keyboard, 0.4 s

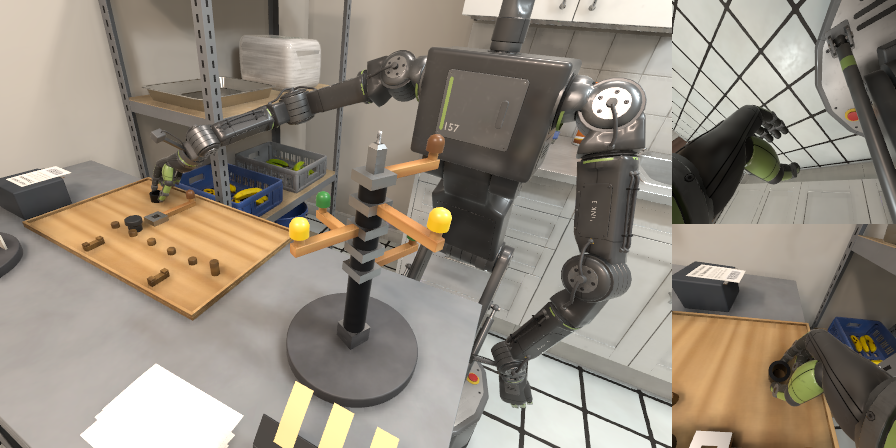R -467 451 864, -36 88 -30, -68 -3 73, 19, tips 15 22 124, 15 68 125, 6 44 73, -10 40 65, -21 39 59. L 572 865 621, 57 49 65, -2 -79 61, 50, tips 15 -14 125, 21 -79 126, 4 -80 125, -12 -80 122, -28 -82 109. Base. Camera 1327, 4 51 86, 100 -7 0

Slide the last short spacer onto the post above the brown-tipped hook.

R> d1 r3 s1 x16 index 0 1 0 middle 0 0 -2 ring 0 0 -2 little 1 0 -1 L> x1
